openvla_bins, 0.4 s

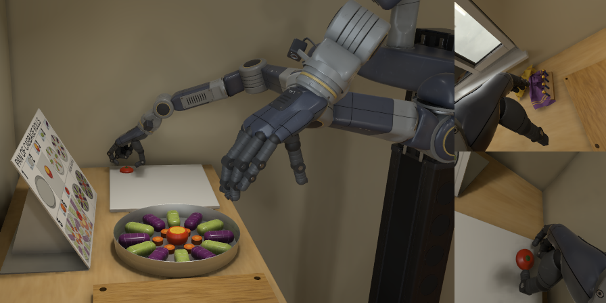R -326 46 1809, -7 94 33, -99 -9 6, 34, tips 15 13 112, 15 79 111, 6 44 74, -10 40 66, -21 39 59. L 53 42 780, -5 95 32, 91 -9 41, 96, tips 15 12 123, 21 -106 124, 4 -106 125, -13 -107 122, -28 -104 102. Base. Camera 675, 5 -95 -32

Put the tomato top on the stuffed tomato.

128 139 131 129 127 131 70 129 134 127 129 124 126 128 128 125 128 128 125 127 129 126 128 128 128 128 128 128 255 128 128 128 128 128 128 128 128 128 128 128 128 128 128 128 128 128 128
